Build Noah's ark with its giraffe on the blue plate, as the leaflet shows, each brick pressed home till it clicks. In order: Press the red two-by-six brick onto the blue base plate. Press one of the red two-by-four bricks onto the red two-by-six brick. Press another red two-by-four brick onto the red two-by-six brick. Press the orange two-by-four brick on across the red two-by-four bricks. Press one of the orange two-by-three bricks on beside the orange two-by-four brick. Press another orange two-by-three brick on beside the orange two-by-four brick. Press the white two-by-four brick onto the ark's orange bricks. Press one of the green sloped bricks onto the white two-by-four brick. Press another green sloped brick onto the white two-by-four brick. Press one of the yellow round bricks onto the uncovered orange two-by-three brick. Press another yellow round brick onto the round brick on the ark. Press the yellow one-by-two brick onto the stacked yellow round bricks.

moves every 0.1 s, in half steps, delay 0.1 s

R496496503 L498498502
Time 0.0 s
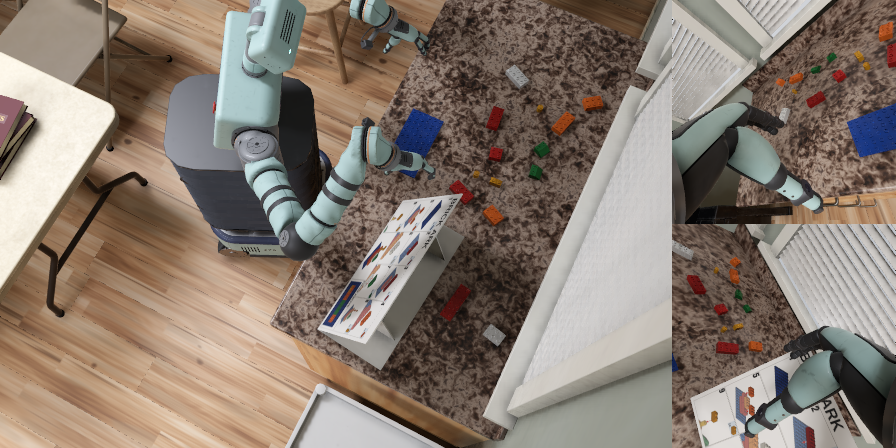C571 R525894417500600500600500495081t513490603i518589604m503590605e461896377 L527906506500600500400500505081t513510603i518411604m503410605e492874581

Lt500501500i500498500
Lt500507497i500492496m500495498
L496496503t500513493i500486493m500489494
Lt499516489i500482488m500483489
Lt499514489i500486489
Lt499509492i500491492m500491493
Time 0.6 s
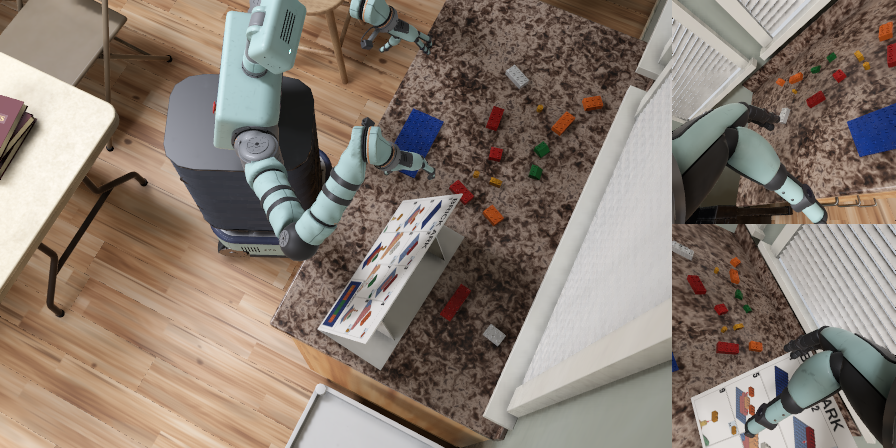C571 R525894417500600500600500495081t513490603i518589604m503590605e461896377 L527906506500600500400500505081t512522597i518399598m503400600e492874581

Li500494494m500494495
Lt501502498i500497497
Lm500498498
B500500498
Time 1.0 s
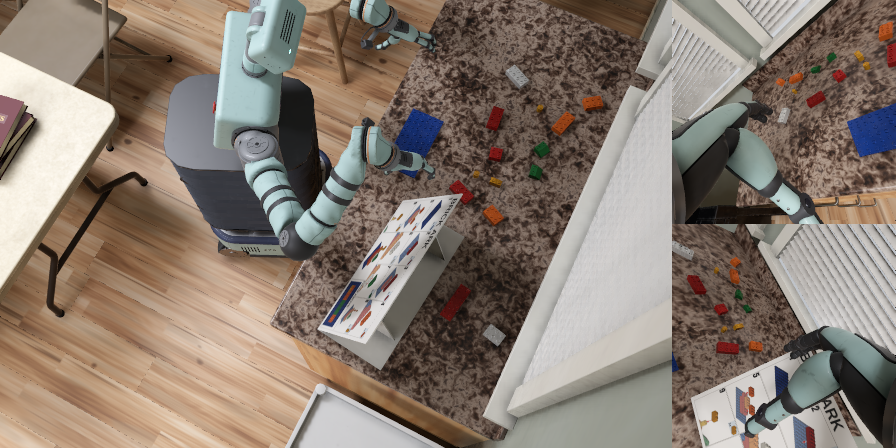C571 R525894417500600500600500495081t513490603i518589604m503590605e461896377 L527906506500600500400500505081t512531590i518390590m503390592e492874581

B501501493
B501501486
B501502480
B502503473
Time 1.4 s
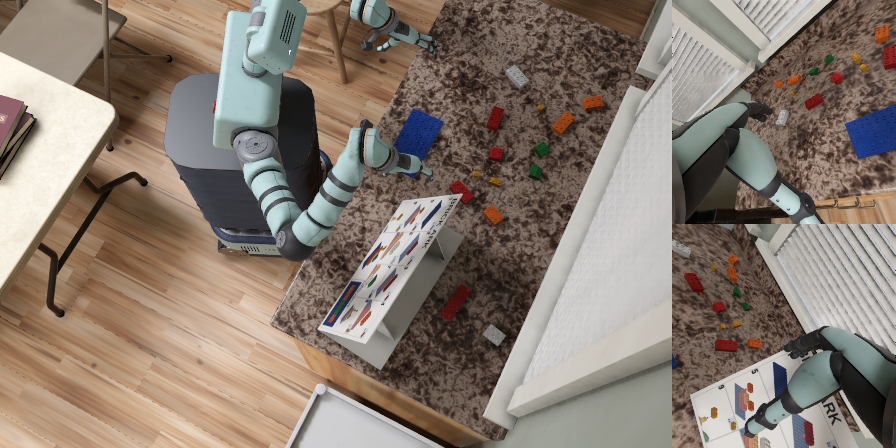C571 R524894415500600500600500493081t513490603i518589604m503590605e458896376 L527906504500600500400500507081t513531589i518390590m503389591e494874579

B503503466
B503503460
B504504455
B505505449
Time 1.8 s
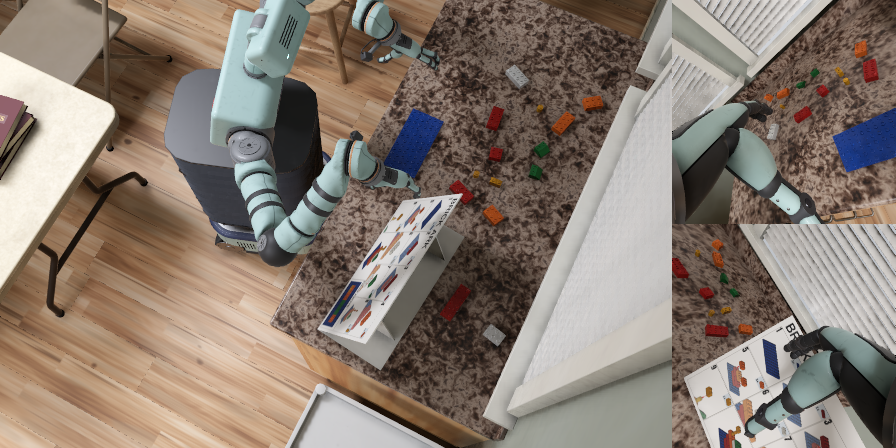C571 R516894405500600500599500483081t513490603i518589604m503590605e447896373 L528906493500600500401500517081t513531589i518390590m503389591e503874572

B505505443
B505505438
B505506435
B505506431
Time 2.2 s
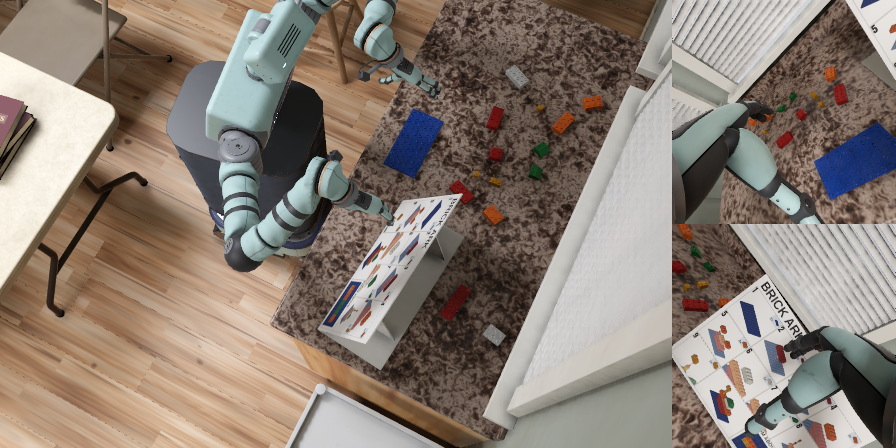C571 R502894392500600500595500469081t513490603i518589604m503590605e426896370 L528906478500600500405500531081t513531589i518390590m503389591e516874556

B506506427
B507506424
B507507422
B507507420
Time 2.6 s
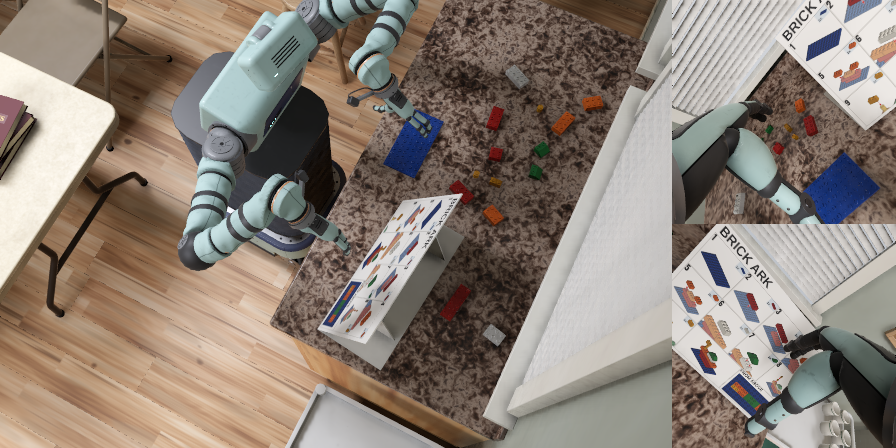C571 R475894375500600500584500446081t513490603i518589604m503590605e400896373 L521906452500600500416500554081t513531589i518390590m503389591e529874534

B507507419
R499496504 B506507418
B506507418
B507507418
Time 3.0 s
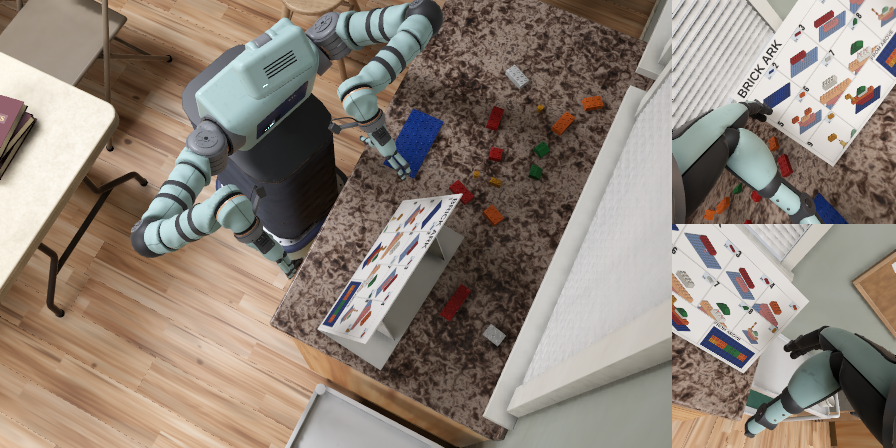C571 R445894365500600500568500427081t513490603i518589604m503590605e371896382 L509906428500600500432500573081t513531589i518390590m503389591e537874506

B507507419
B507507421
B507507423
B506506426
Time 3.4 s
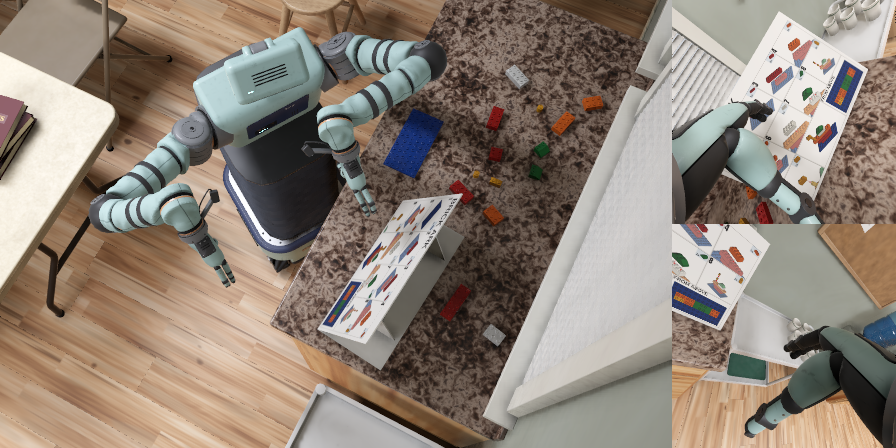C571 R414894364500600500547500412081t513490603i518589604m503590605e346896399 L491906409500600500453500588081t513531589i518390590m503389591e537874477

B506506429
B506506432
B505506436
B504505442
